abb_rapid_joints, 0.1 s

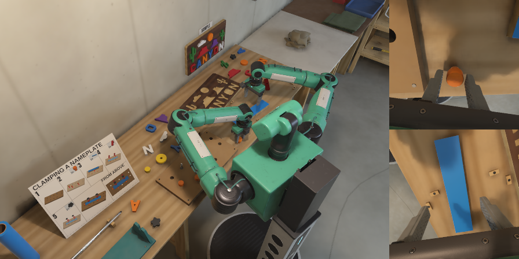R joints 92 68 -81 115 95 -99 -46, 506 -359 146, 0 1 -100, 100 5 0, 84. L joints 99 -7 -103 100 -85 75 -75, 396 -171 37, 2 0 -100, 0 -100 0, 37. Torso joints 579. Base. Camera -339 731 1397, 52 -41 -75, -62 -78 0
T_ROB_R: MoveAbsJ [91.7,67.9,-81.3,114.7,95.0,-98.5,-45.9], vmax, fine, tool0;
T_ROB_R: g_MoveTo 83.7;
T_ROB_L: MoveAbsJ [98.6,-7.1,-103.4,99.6,-84.9,74.8,-74.7], vmax, fine, tool0;
T_ROB_L: g_MoveTo 36.9;
Set_torso [579.5];
Set_base [0.0,0.0,0.0];

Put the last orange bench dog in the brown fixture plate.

T_ROB_L: MoveAbsJ [98.5,-7.1,-103.4,99.5,-84.9,74.8,-74.8], vmax, fine, tool0;
T_ROB_L: g_MoveTo 7.1;
